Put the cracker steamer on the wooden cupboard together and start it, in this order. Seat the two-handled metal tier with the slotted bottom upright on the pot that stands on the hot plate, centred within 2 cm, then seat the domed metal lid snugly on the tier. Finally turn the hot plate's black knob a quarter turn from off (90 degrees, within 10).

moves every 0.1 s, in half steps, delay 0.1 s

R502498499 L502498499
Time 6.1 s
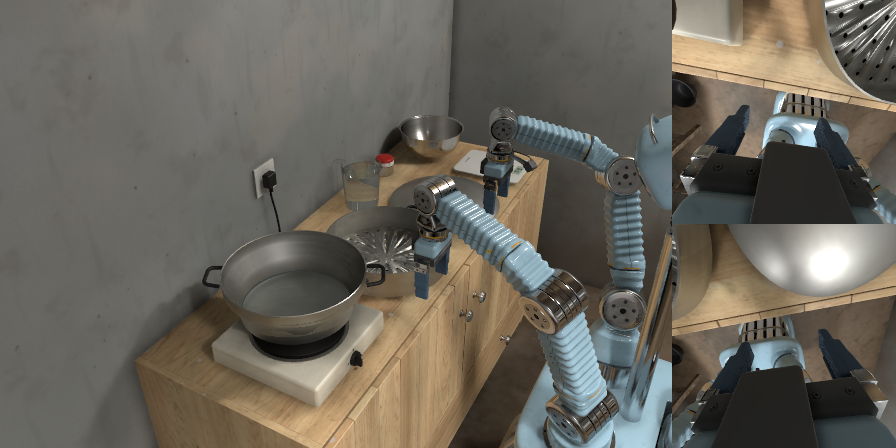C531 R599723635500600500553500585094e671694617 L545723549500600500553500585094e595693493

R502492499 L502492499
R502478499e498482501 L502478499e499482503
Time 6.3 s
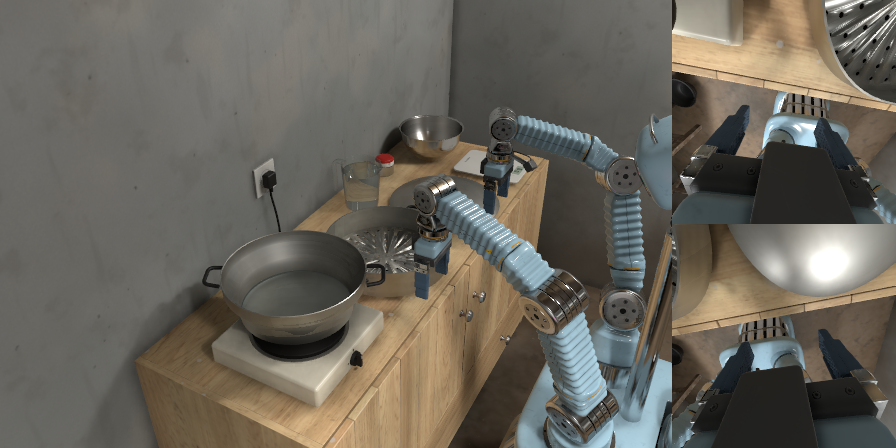C531 R599723635500600500553500585094e671694617 L545723549500600500553500585094e595693493

R501460497e498464501 L502460499e499464503
R501444497e498452501 L502446499e499452503
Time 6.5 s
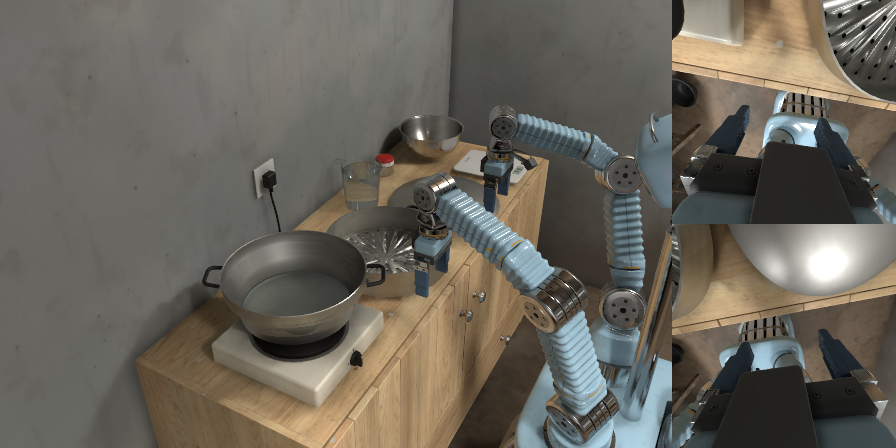C531 R599720635501600500553500585094e671691617 L545720549500600500553500585094e595690494

R502442499e494454502 L502442499e498454505
R500448500e496456501 L500448500e497456503
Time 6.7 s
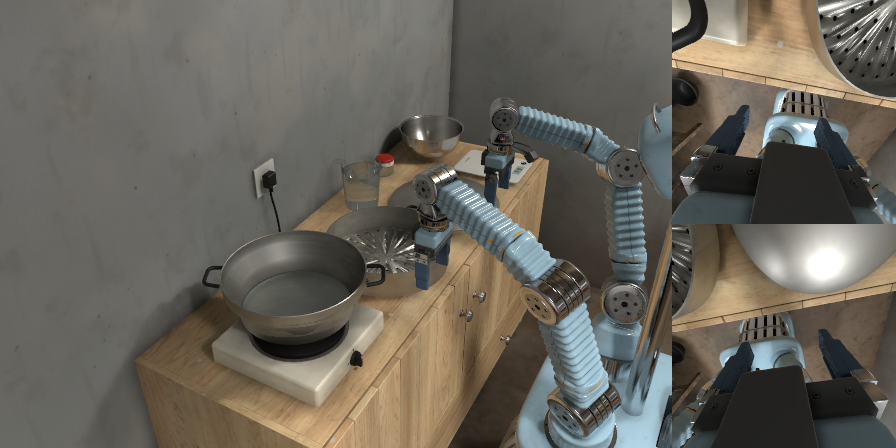C531 R599714635500600500553500585094e670686617 L545714549500600500553500585094e595685494

R500452500e498454501 L499452498e498456501
R501456497e500452500 L501456497e499454498
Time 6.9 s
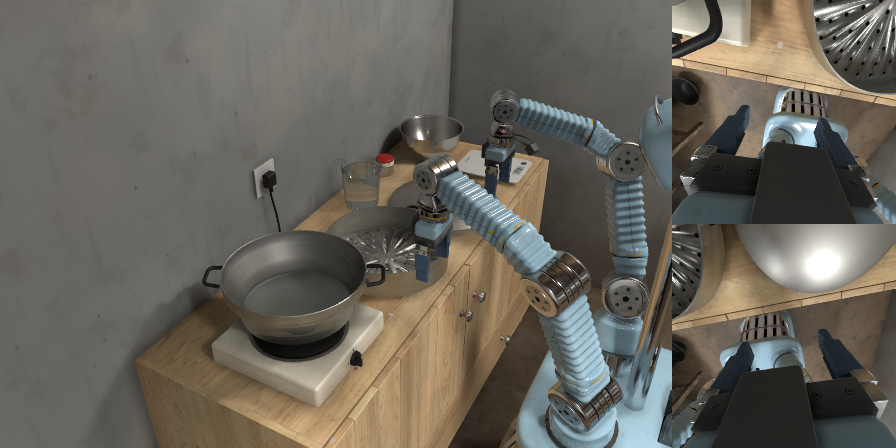C531 R599708635500600500553500585094e670682618 L545708549500600500553500585094e594681494

R502466499e504456501 L502466499e502456495
L502482499
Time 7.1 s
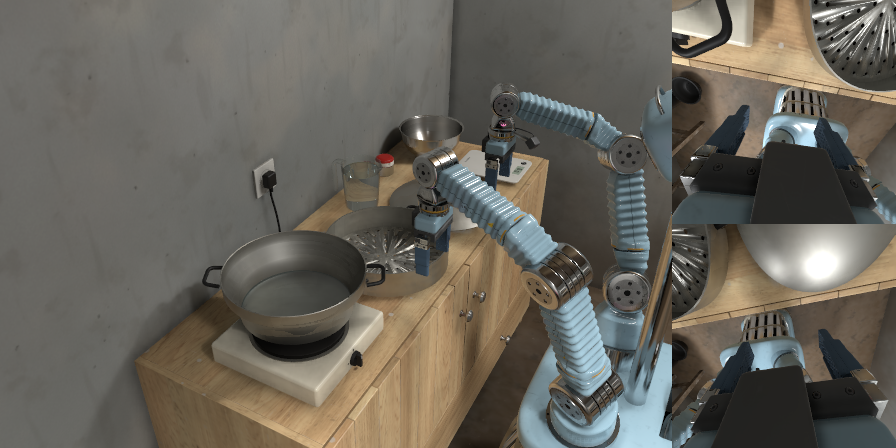C531 R599706635501600500553500585094e671677617 L545706549500600500553500585094e595676493

hold
hold
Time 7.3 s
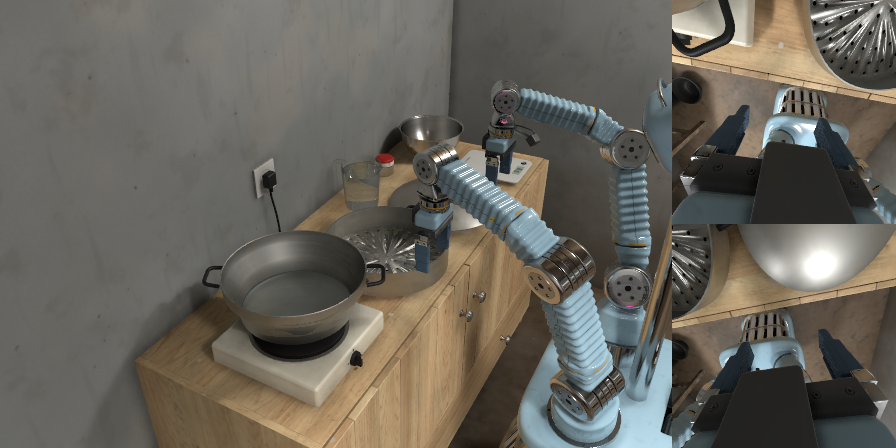C531 R599706635500600500553500585094e671676618 L545706549500600500553500585094e595675493

hold
hold
R523496513505500509462 L498498505503496508460
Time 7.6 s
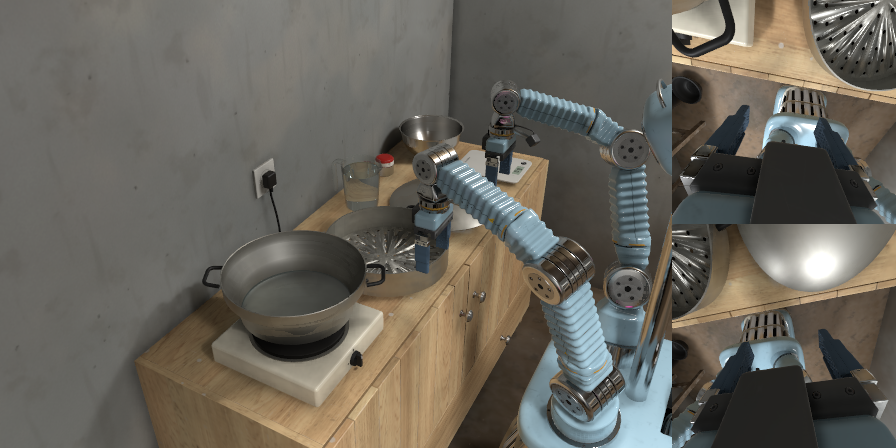C531 R599706635500600500553500585094e671676618 L545706549500600500553500585094e595675493

R546496529510500518500 L491500510505490515460
R571496548517500526500 L486502515508484523460
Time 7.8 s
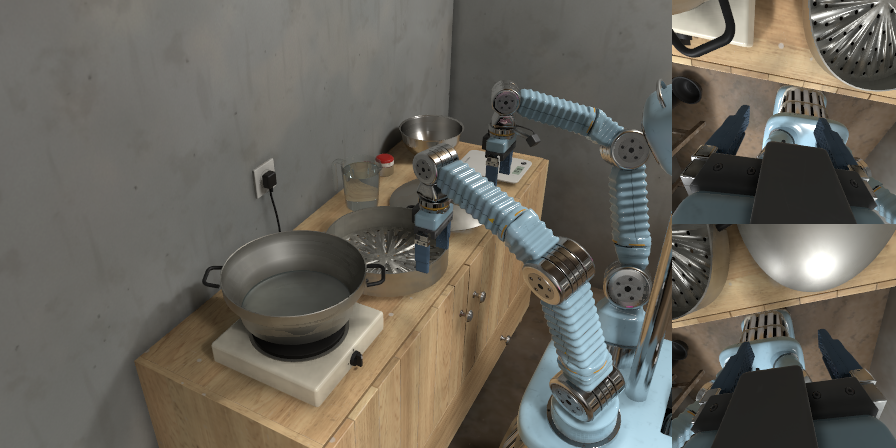C531 R601706637497600502553500585079e678675616 L544706550498600501551501586080e595675492

R578496556519500532500 L477506520510480528500
R581496565522500535500 L470512525510478530500
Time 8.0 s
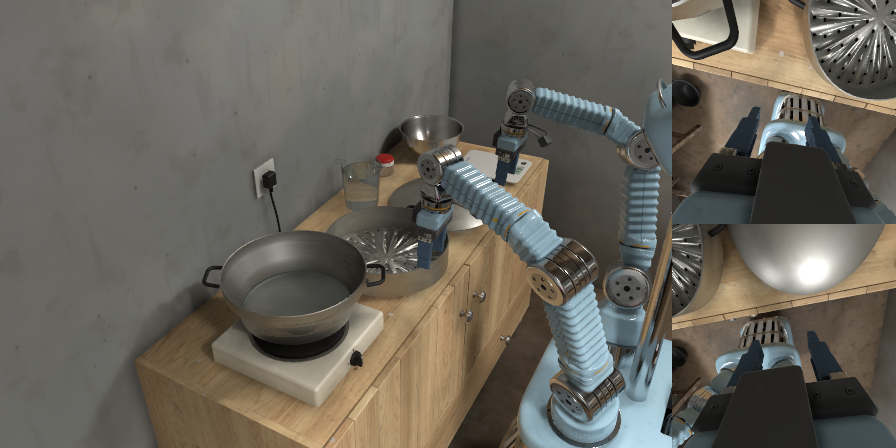C531 R608706641488599507552500585056e689675611 L543706551490599503546502589051e597675491

R579494570522500535500 L467514528511478532500
R574494574522500535500 L462518530513478532500
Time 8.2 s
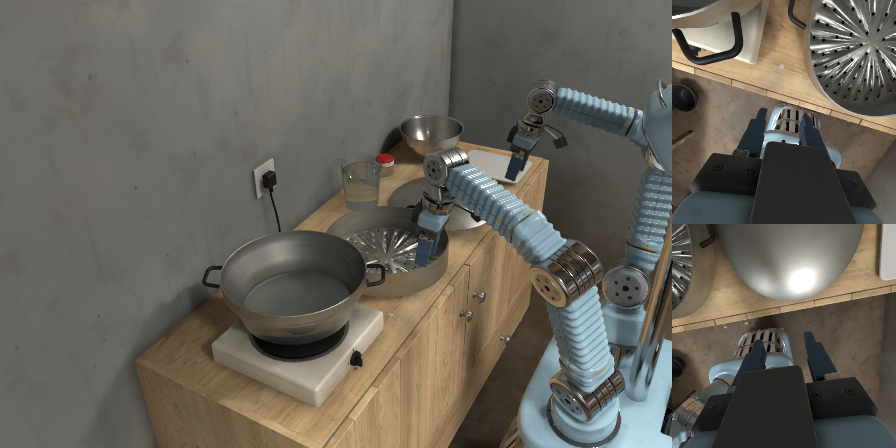C531 R616706648476596515552500585056e700676605 L539708554479598505539504592047e598675490

R569492578522502535500 L458524531512478534500
R562492578522502535500 L452530533511478532500
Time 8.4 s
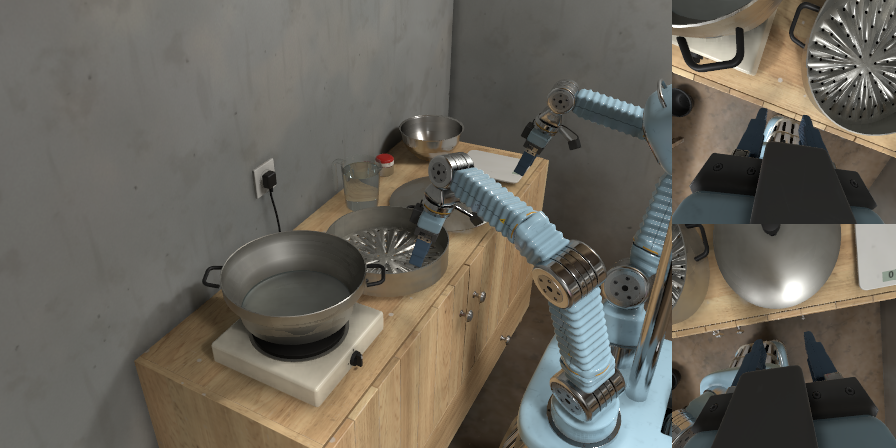C531 R622705656465591521552500585056e708678600 L535710557468595507531504595047e598675489

R554492577521500531500 L451532536511478532500
R541494564517500526500 L448536539512478530500
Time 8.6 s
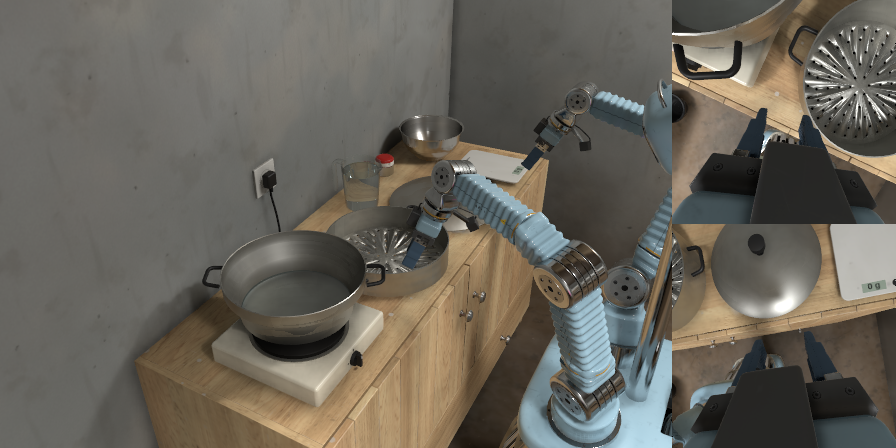C531 R628705663455585528553500585056e714680597 L531713560458590507524504597047e598675491

R530494551513502521500 L449536536510480530500
R517494526 L455532530508484525500
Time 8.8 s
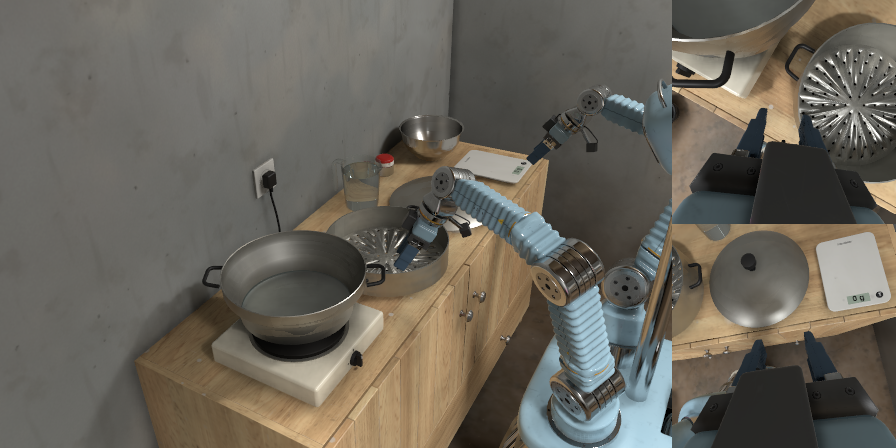C531 R632705670448579532553500585056e717681596 L525717564448585507516502599047e597675493

L465526522506488519500
L480514511504494511500
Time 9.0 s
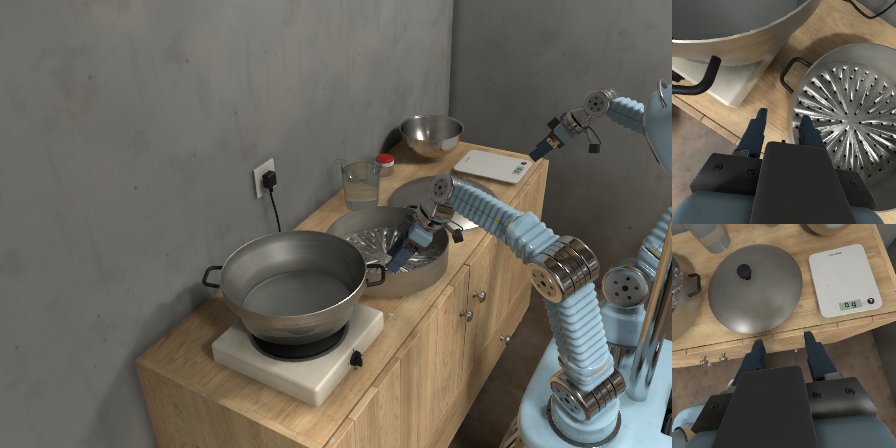C531 R633705672445577534553500585056e718682596 L521720567441581506511501599047e596675495

hold
hold
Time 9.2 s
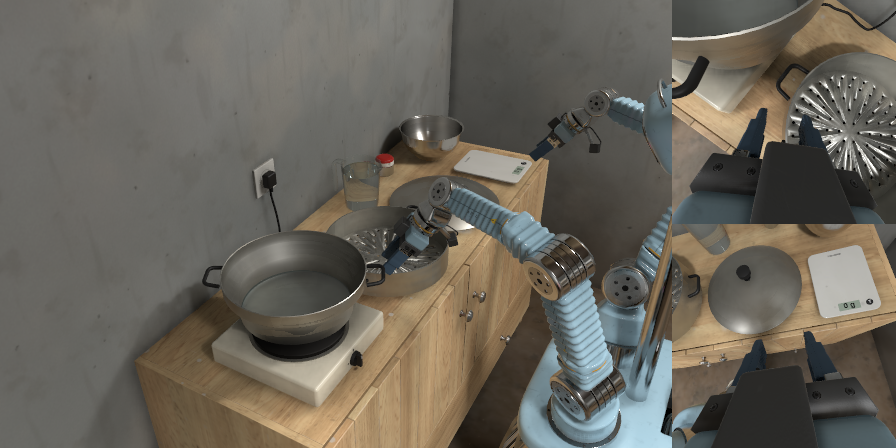C531 R633704672446577534553500585056e718682596 L519722568439579505509500600047e595675496

hold
hold
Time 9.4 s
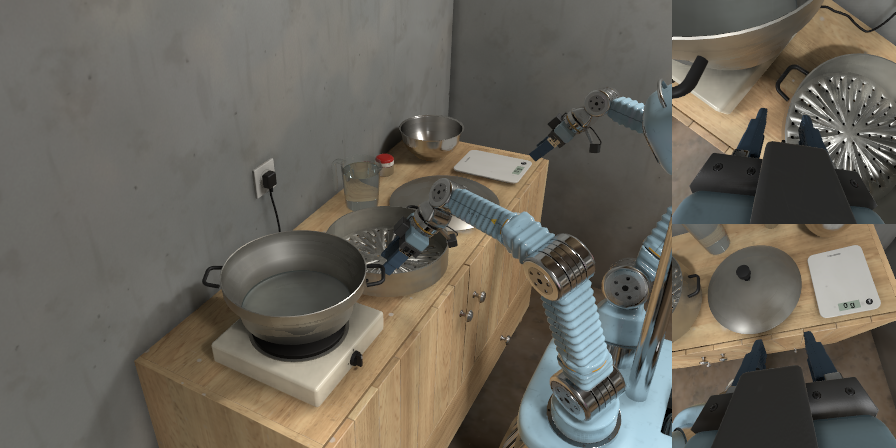C531 R633704672446577534553500585056e718682596 L520722568438579506509500600047e595675495

hold
L499496498
R501494497 L501494496
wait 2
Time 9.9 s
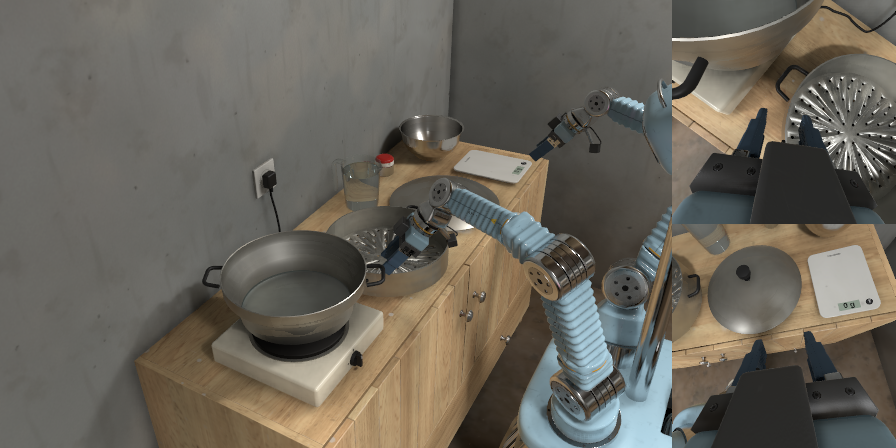C531 R633704672446577534553500585056e718682596 L519722568438579506509500600047e595675495

hold
L492522509502498499489
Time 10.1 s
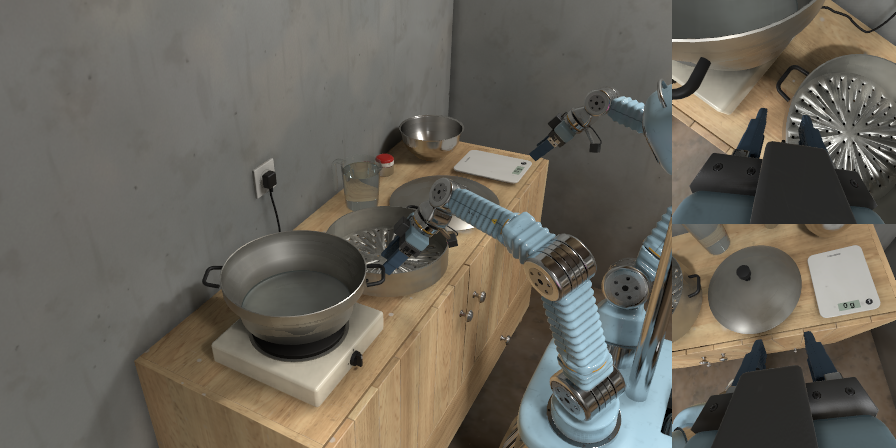C531 R633704672446577534553500585056e718682596 L519722568438579506509500600047e595675495

L486548515
L478570516500500500500
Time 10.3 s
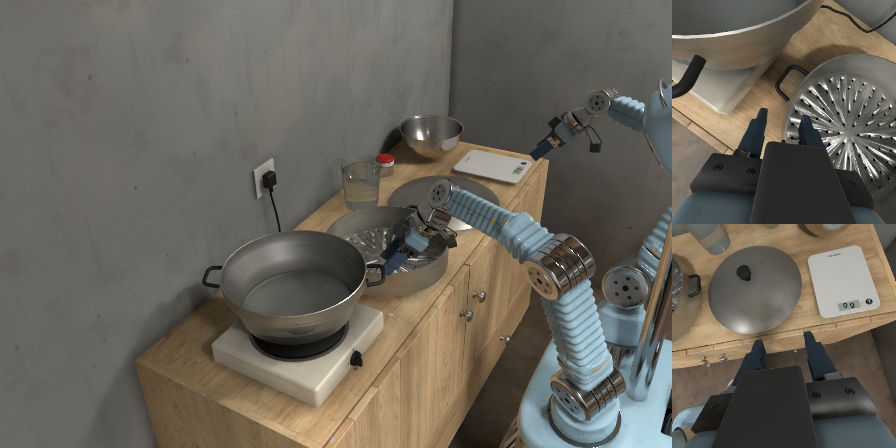C531 R633704672446577534553500585056e718682596 L518726570439579506508500600036e594675497

L477572508
L480568503
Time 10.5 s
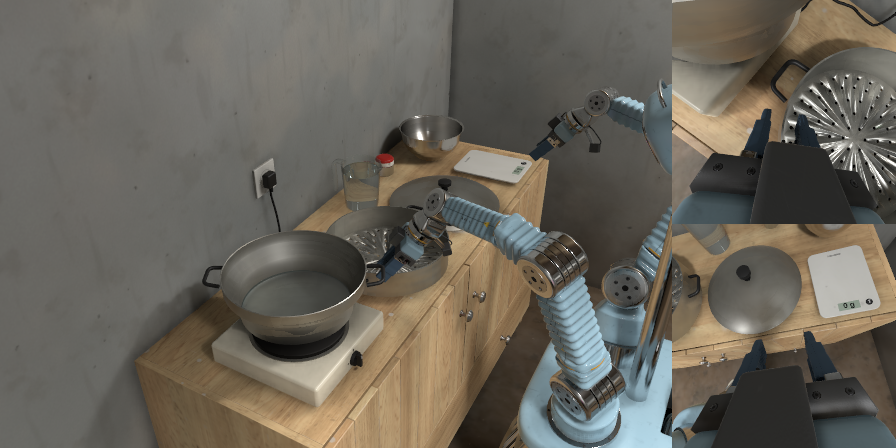C531 R633704672446577534553500585056e718682596 L516734571438579505509500600036e592676499

L483556499
L489530499
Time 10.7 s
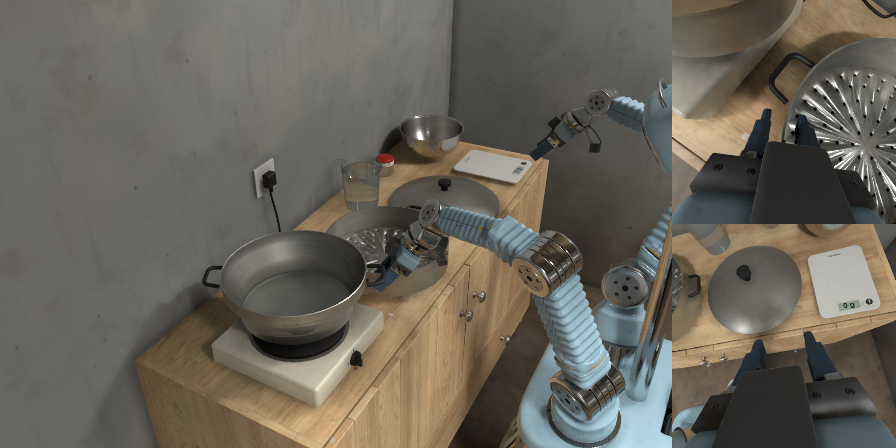C531 R633704672446577534553500585056e718682596 L514740571438579505509500600036e591676501

L497510499
hold
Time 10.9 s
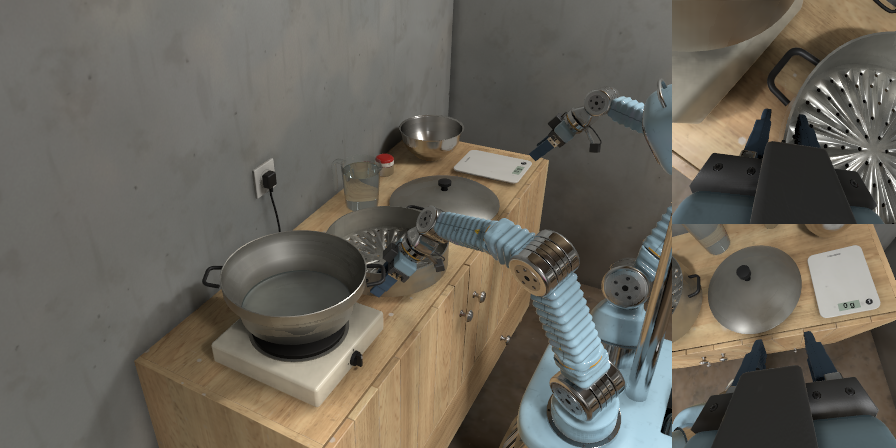C531 R633704672446577534553500585056e718682596 L513741571438579506509500600036e590677501

L501496497500500500464
R499496498
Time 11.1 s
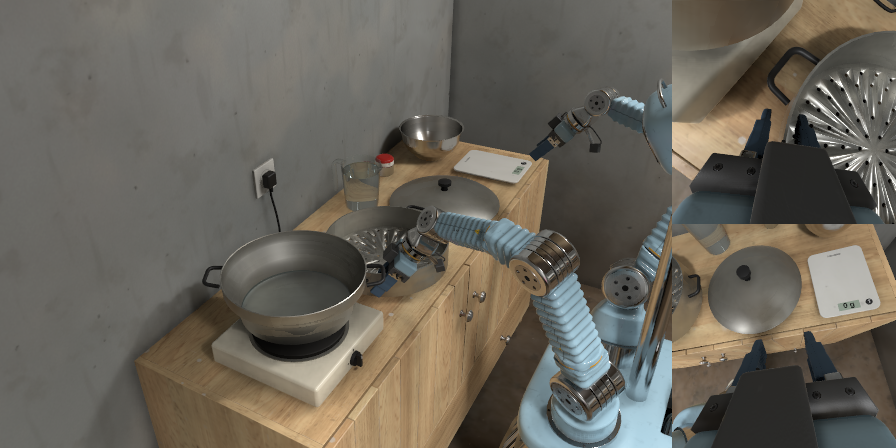C531 R633704672446577534553500585056e718682596 L513741571438579506509500600035e590677501

hold
hold
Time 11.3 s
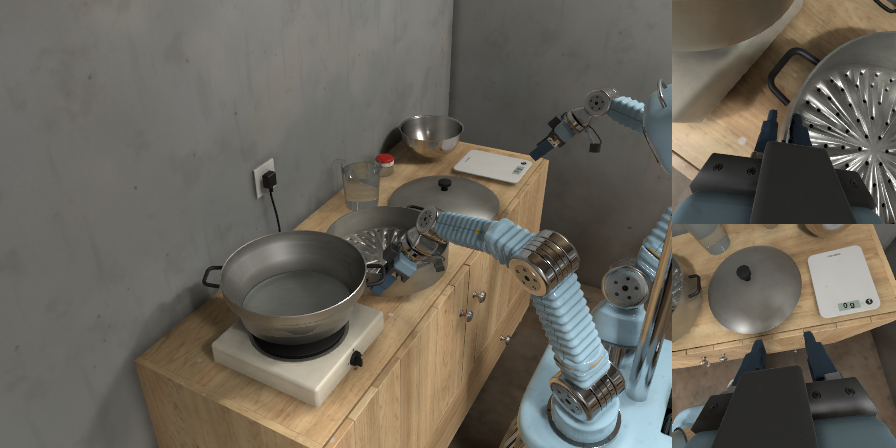C531 R633704672446577534553500585056e718682596 L513741571439579506509500600008e590677501

hold
hold
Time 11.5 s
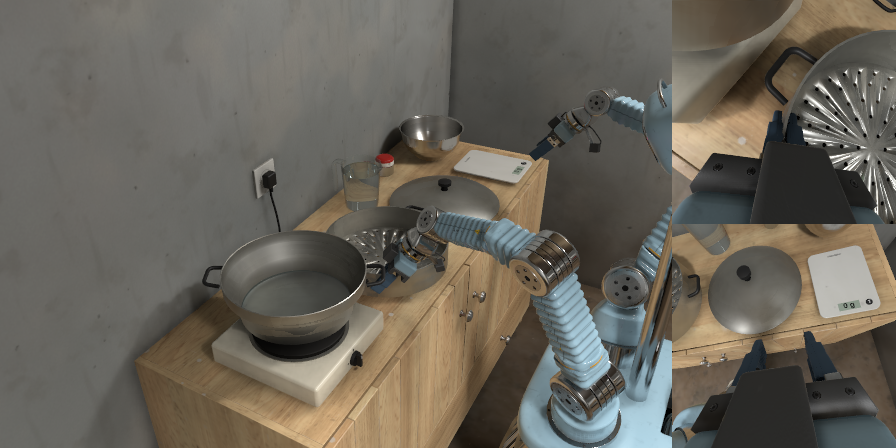C531 R633704672446577534553500585056e718682596 L513741571439579506509500600008e590677501

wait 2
L511492496500492500500
L522486497502484499500
L534480495503474501500
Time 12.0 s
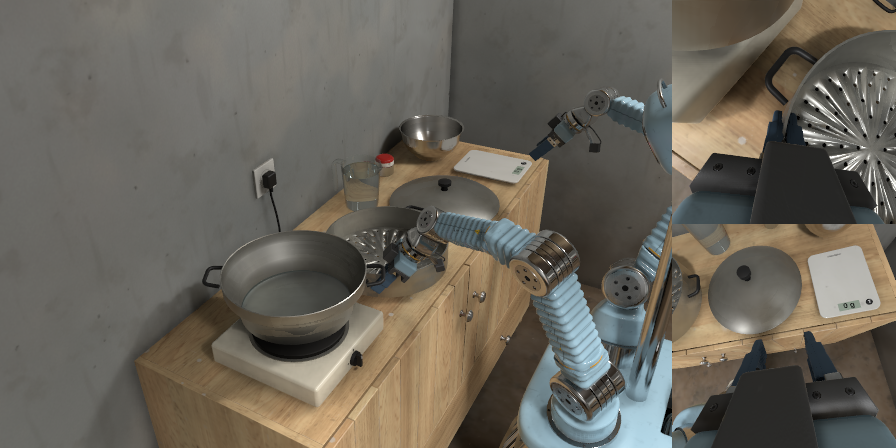C531 R633704672446577534553500585056e718682596 L514741571438579504506500600008e591676502

L539478495504472501500
L541474497506472500500
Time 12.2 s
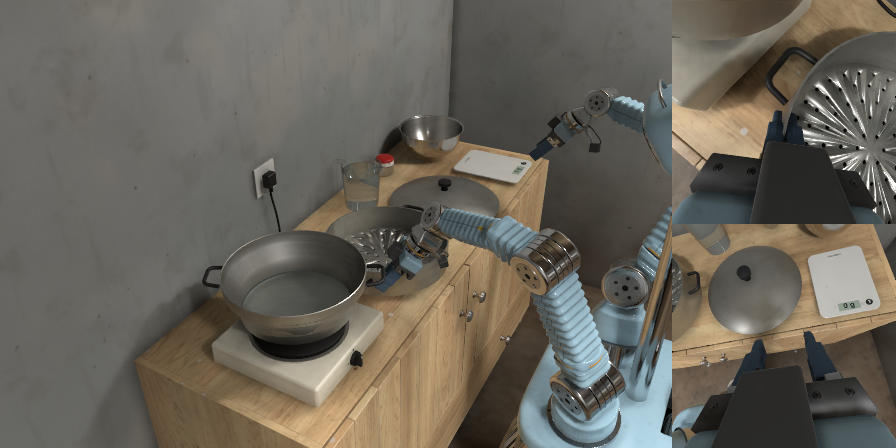C531 R633704672446577534553500585056e718682596 L518739570438578498496500600008e592676503

L542470498508474499500
L543464502509472501500
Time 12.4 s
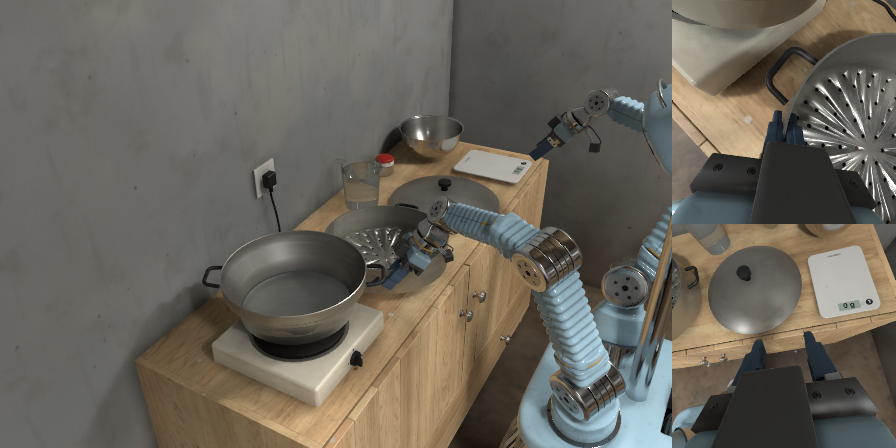C531 R633704672446577534553500585056e718682596 L522737570439578492487500599008e593676504

L544460504509472501500
L542456507506472500500
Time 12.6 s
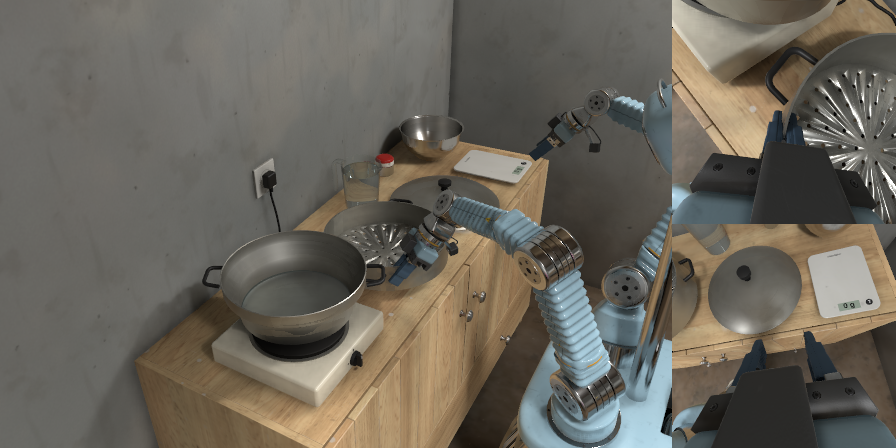C531 R633704672446577534553500585056e718682596 L526734570439578487477498597008e594676506

L540456505504474501500
L534462505505478502500
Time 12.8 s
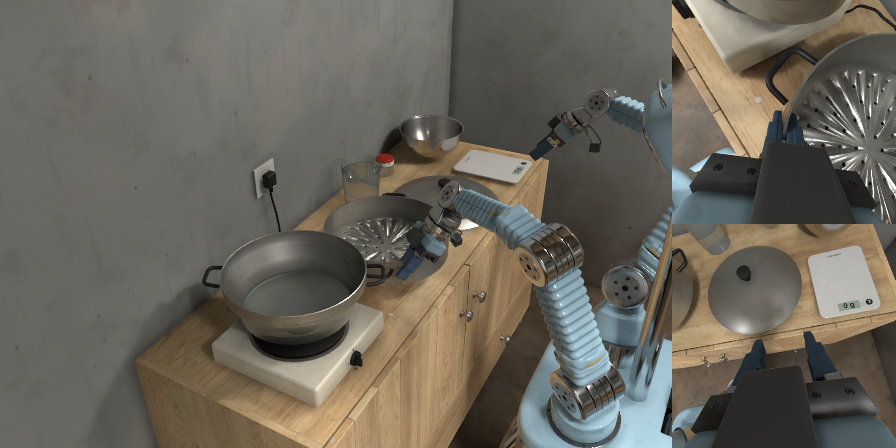C531 R633704672446577534553500585056e718682596 L530730571441579481467498594008e594676508

L527470504505484502500
L515480501
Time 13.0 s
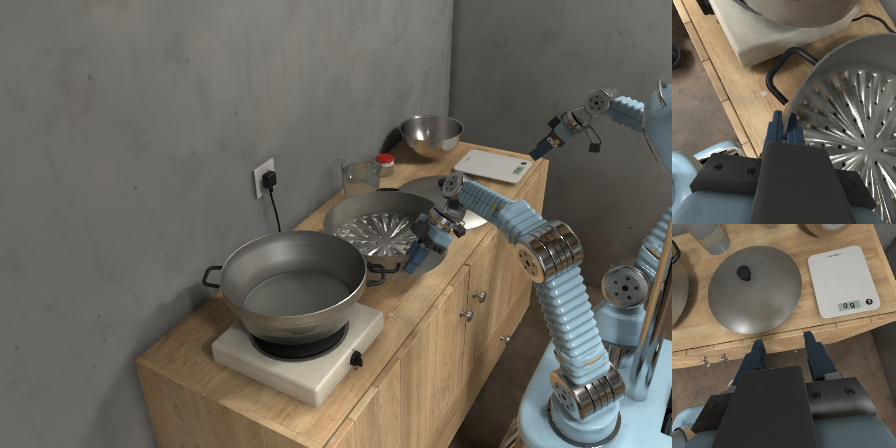C531 R633704672446577534553500585056e718682596 L533727571442578477460497592008e595675510

L506490500504496501500
hold
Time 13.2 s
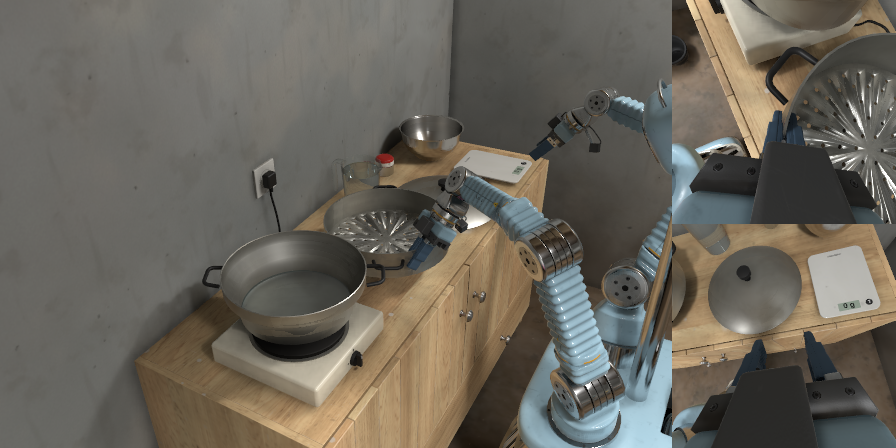C531 R633704672446577534553500585056e718682596 L534726572443578476458497591008e595675510

hold
L501494497505500502500
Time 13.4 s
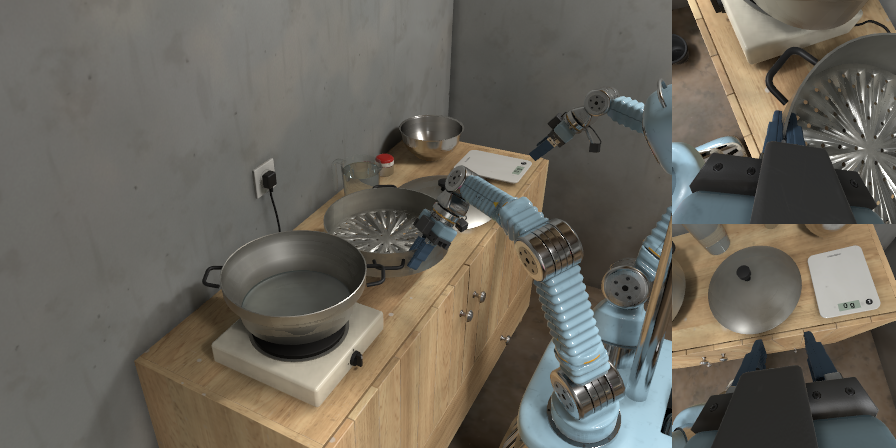C531 R633704672446577534553500585056e718682596 L534726571443579476458497590008e595676510

hold
L502494499507500502500
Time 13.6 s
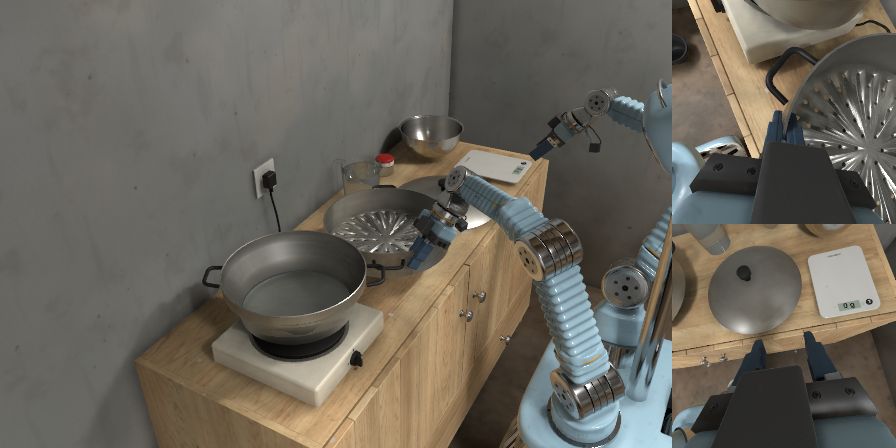C531 R633704672446577534553500585056e718682596 L534726571443579476458497590008e595675510

L500496500
hold
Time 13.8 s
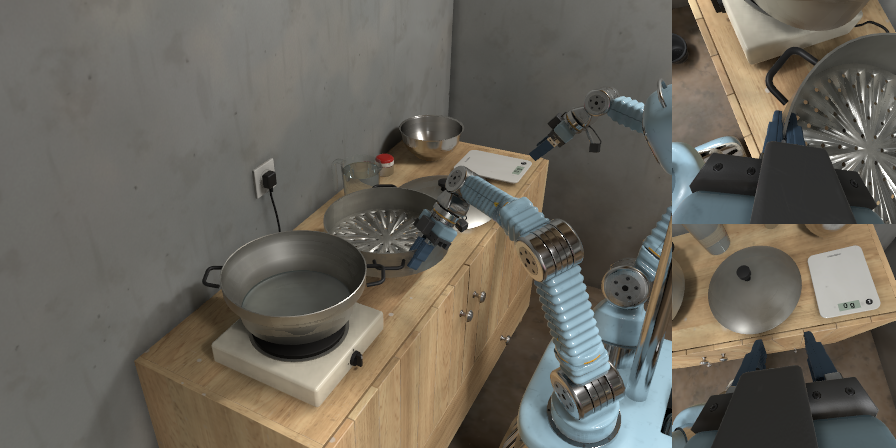C531 R633704672446577534553500585056e718682596 L534726571443579476458496590008e595675510

L499496498505500502500
hold
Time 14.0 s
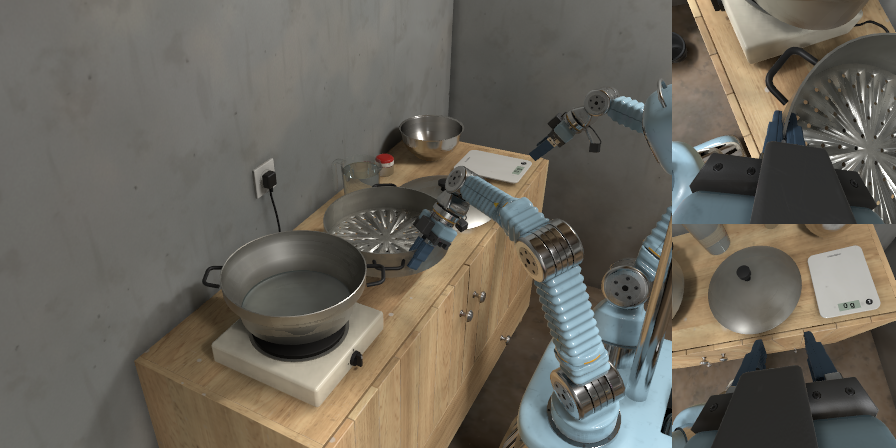C531 R633704672446577534553500585056e718682596 L534726571443579477458496590008e595675510

L502494499
L502478499
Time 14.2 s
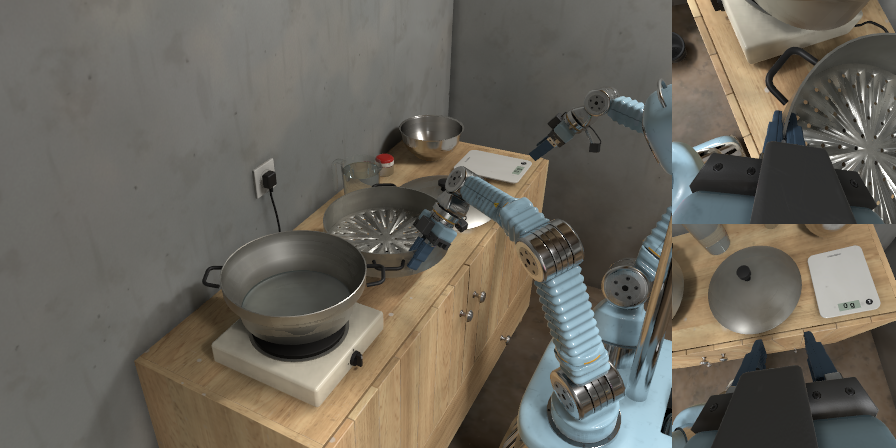C531 R633704672446577534553500585056e718682596 L534726571443579477458496590008e595675510

L500452500
L500418500
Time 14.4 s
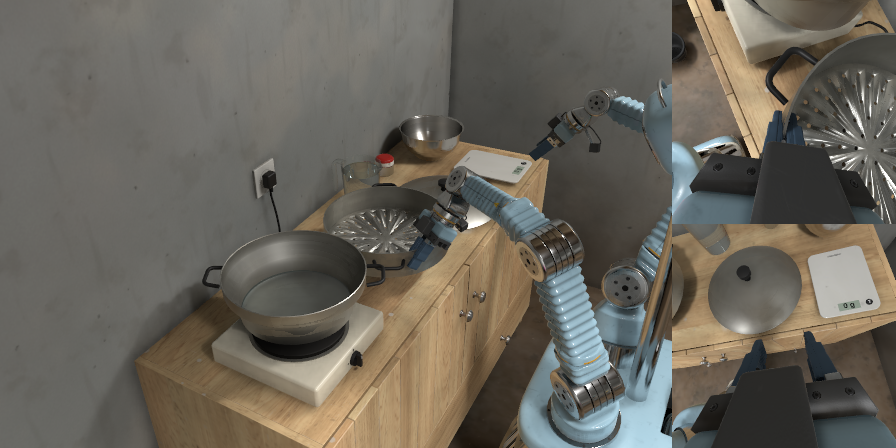C531 R633704672446577534553500585056e718682596 L534724571443579477458496591008e595675510

L500392500
L499376496503500503500
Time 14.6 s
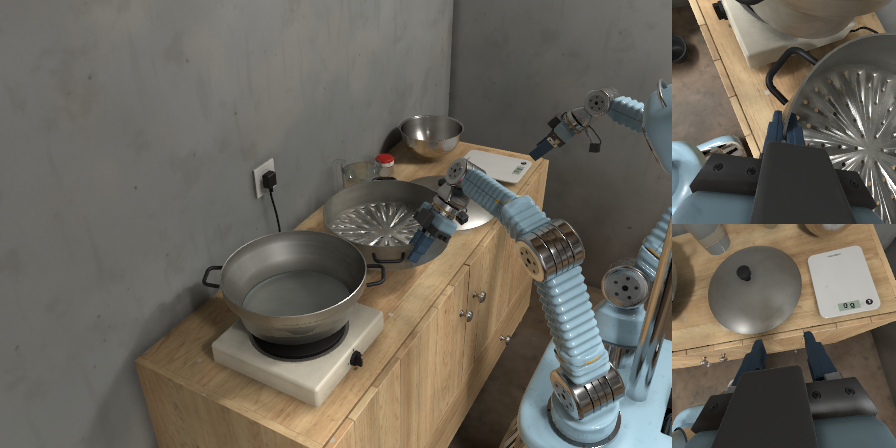C531 R633704672446577534553500585056e718682596 L534716571443579477458496591008e596675510

L497372492
L487380479
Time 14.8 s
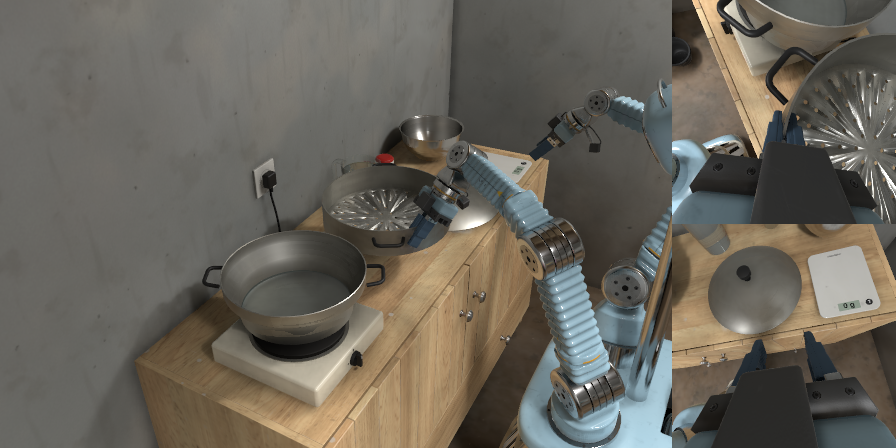C531 R633704672446577534553500585056e718682596 L534704571443579477458496591008e596675513

L469392460
L448418435
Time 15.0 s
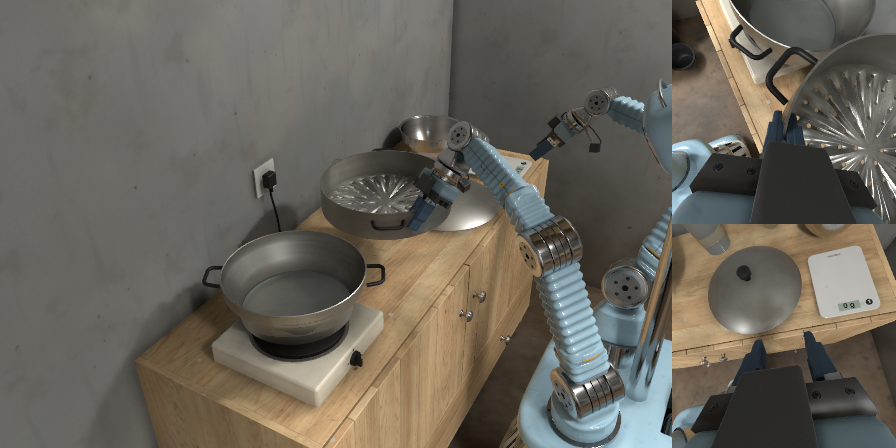C531 R633704672446577534553500585056e718682596 L533693569443579477458496591008e595676514

L433450415
L425480403
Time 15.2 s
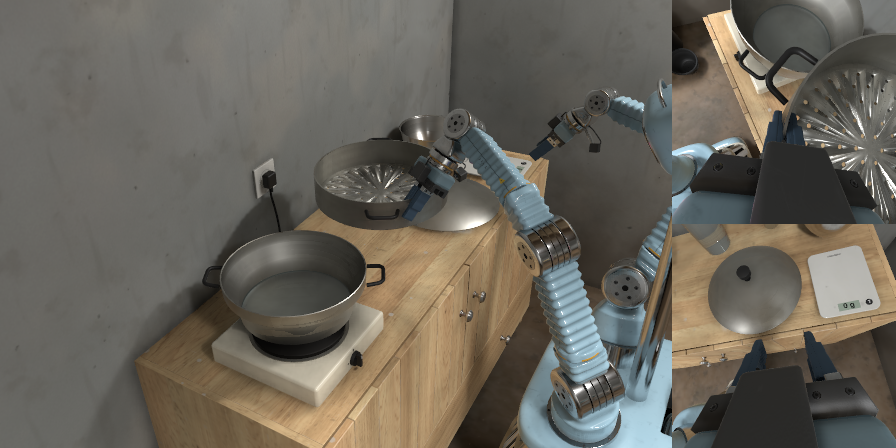C531 R633704672446577534553500585056e718682596 L525685560443579477458496591008e594676512

L424498401503498503500
L424504401
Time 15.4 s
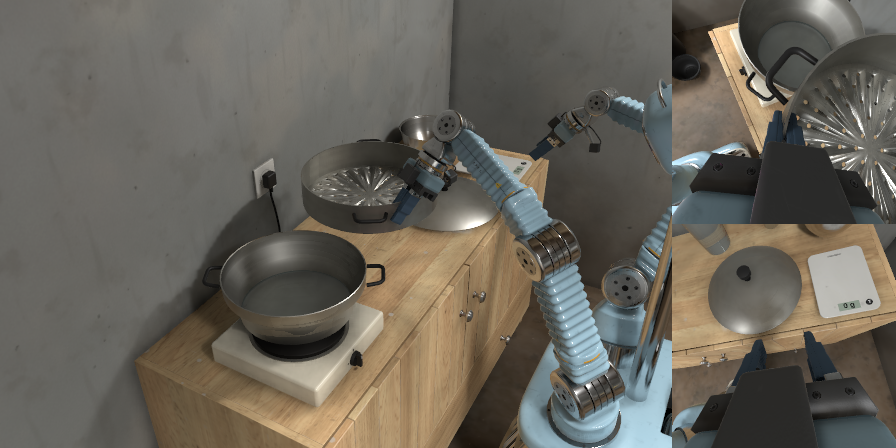C531 R633704672446577534553500585056e718682596 L518685550443579477458496591008e593676507

L425506403
L424504401503498503500
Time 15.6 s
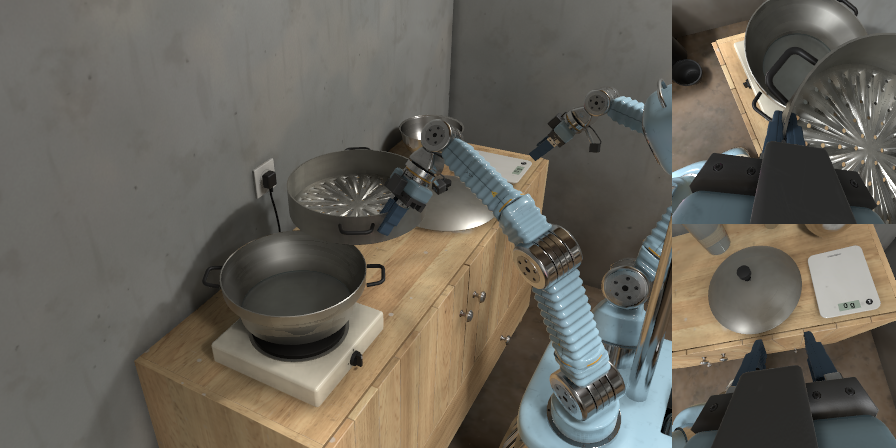C531 R633704672446577534553500585056e718682596 L512686543443579476458497591008e592676502

L425504403
L425504403
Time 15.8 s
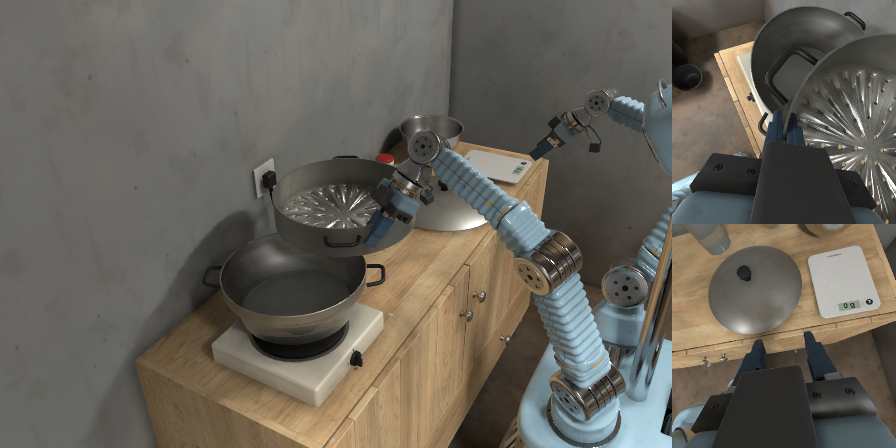C531 R633704672446577534553500585056e718682596 L505687534443579476457497590008e591676499

L424504401505498502500
L427504402505496502500
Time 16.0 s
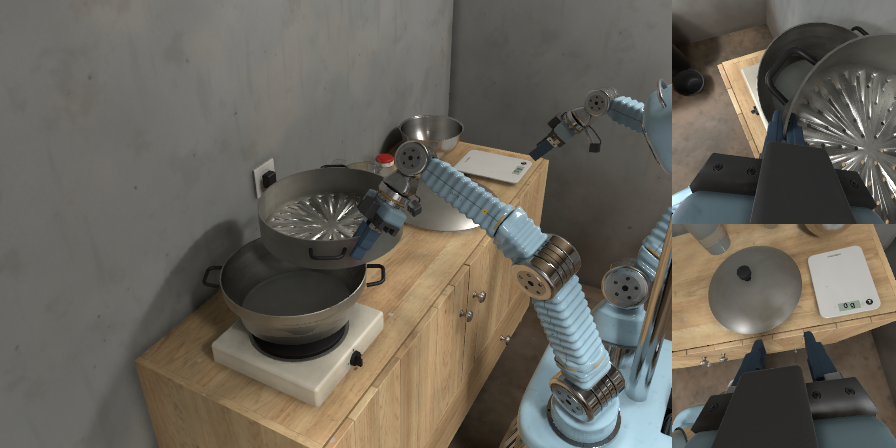C531 R633704672446577534553500585056e718682596 L497688524443579476457497590008e589677497

L428504406
L436502416
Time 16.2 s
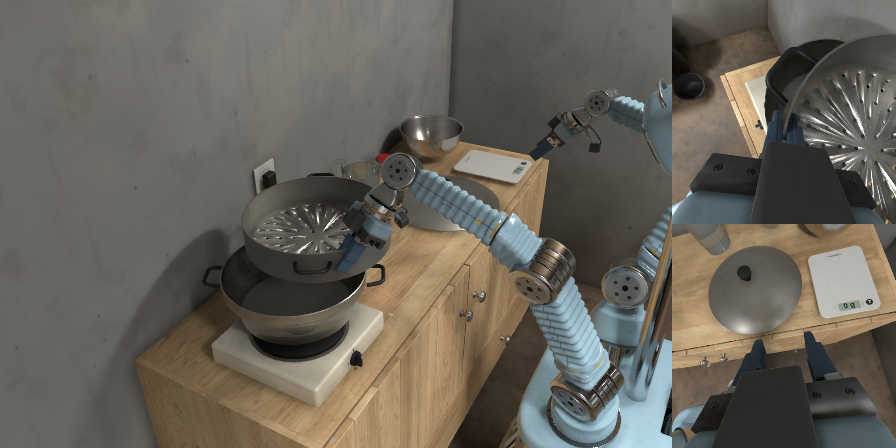C531 R633704672446577534553500585056e718682596 L490689514444579476457496590008e586679496

L448500435
L468498456
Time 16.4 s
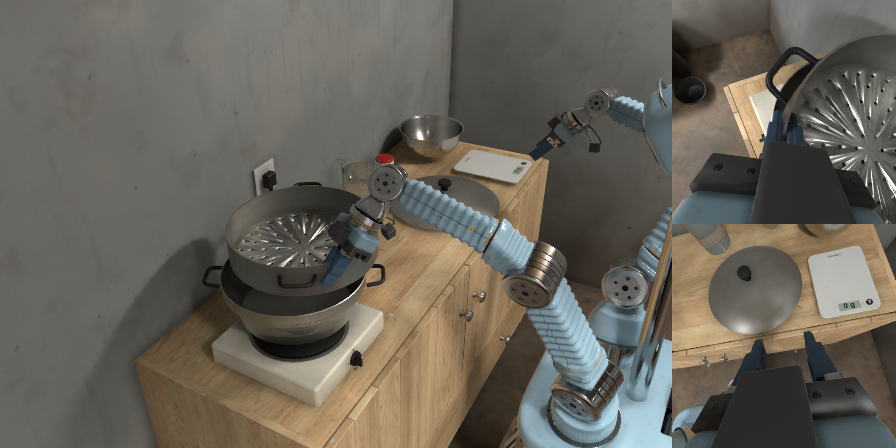C531 R633704672446577534553500585056e718682596 L483690506444579476456496590008e583680496

L485496480
L499494496
